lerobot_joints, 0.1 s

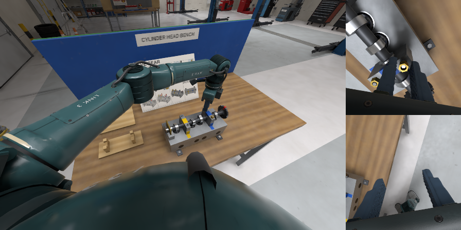R joints 76 80 -39 116 -93 116 62, 376 -418 389, 28 -15 -95, -51 -86 -1, 58. L joints 85 -10 -90 45 -94 87 128, 537 -78 162, -1 0 -100, 96 -30 -1, 21. Torso joints 460. Base. Head 10 49. Camera 106 14 565, 65 12 -75, 18 -98 0
{"right_j1.pos": 76.1, "right_j2.pos": 79.6, "right_j3.pos": -39.0, "right_j4.pos": 116.5, "right_j5.pos": -93.1, "right_j6.pos": 116.0, "right_j7.pos": 61.6, "right_grip.pos": 53, "left_j1.pos": 84.8, "left_j2.pos": -9.9, "left_j3.pos": -90.0, "left_j4.pos": 44.8, "left_j5.pos": -93.5, "left_j6.pos": 87.3, "left_j7.pos": 127.5, "left_grip.pos": 19, "t1.pos": 459.7, "forward.pos": 0.0, "left.pos": 0.0, "turn_left.pos": 0.0, "pan.pos": 10.1, "tilt.pos": 48.6}

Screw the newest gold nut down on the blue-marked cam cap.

{"right_j1.pos": 76.1, "right_j2.pos": 79.6, "right_j3.pos": -39.0, "right_j4.pos": 116.5, "right_j5.pos": -93.1, "right_j6.pos": 116.0, "right_j7.pos": 61.6, "right_grip.pos": 53, "left_j1.pos": 84.8, "left_j2.pos": -9.9, "left_j3.pos": -90.0, "left_j4.pos": 44.8, "left_j5.pos": -93.5, "left_j6.pos": 87.2, "left_j7.pos": 127.6, "left_grip.pos": 0, "t1.pos": 459.7, "forward.pos": 0.0, "left.pos": 0.0, "turn_left.pos": 0.0, "pan.pos": 10.2, "tilt.pos": 48.6}
